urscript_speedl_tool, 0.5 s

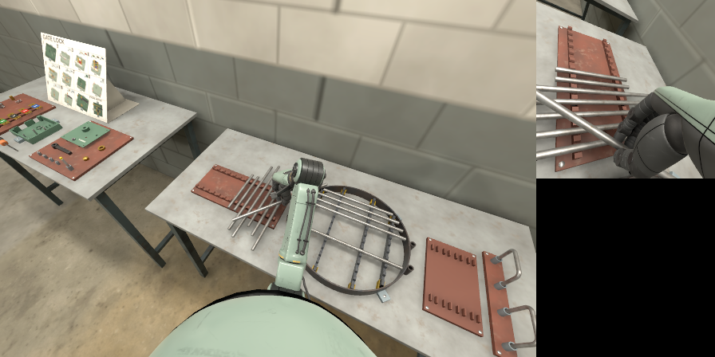R 55 688 502, 5 100 -8, -37 9 93, 6, tips 19 43 148, 31 67 150, 9 69 150, -13 51 67. Head -3 49. Camera 774, 0 75 66, 100 0 0

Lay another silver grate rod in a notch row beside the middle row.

speedl(in_tool([-0.126, -0.150, 0.018, -0.04, 0.06, 0.73]), a=5)
rq_move(255)
set_thumb([0.000, 0.000, 0.000])
set_index([0.000, 0.000, 0.000])
set_middle([-0.001, -0.002, -0.001])
set_ring([0.000, 0.002, 0.000])
set_head([0.00, 0.00])
